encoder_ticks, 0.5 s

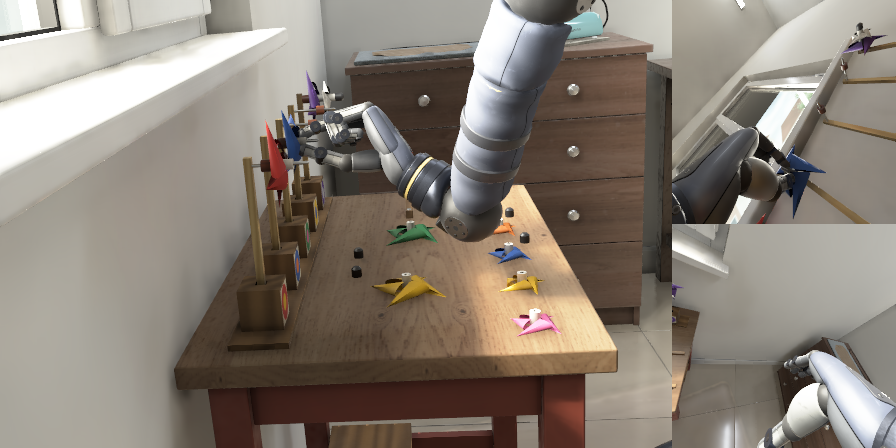R joints 77 49 -50 113 61 -99 50, 545 -226 419, 0 0 -100, 100 0 0, 96, tips 15 -12 123, 21 106 124, 4 106 125, -13 107 122, -28 104 102. L joints 33 69 -95 87 -80 -95 118, 488 498 196, 83 55 0, -30 45 -84, 0, tips 15 -38 124, 16 -60 126, 6 -45 64, -10 -42 57, -22 -41 52. Torso joints 717. Base. Camera -214 1243 393, 64 -71 -29, -76 -65 -8
2919,2609,1474,3330,2740,924,2616,96,15,-12,123,21,106,124,4,106,125,-13,107,122,-28,104,102,2427,2832,970,3039,1142,964,3390,0,15,-38,124,16,-60,126,6,-45,64,-10,-42,57,-22,-41,52,717,0,0,2048

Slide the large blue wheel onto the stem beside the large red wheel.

2919,2608,1474,3329,2740,924,2616,96,15,-12,123,21,106,124,4,106,125,-13,107,122,-28,104,102,2426,2830,970,3036,1142,964,3391,0,15,-38,124,16,-59,125,6,-44,65,-10,-42,58,-21,-40,53,717,0,0,2048
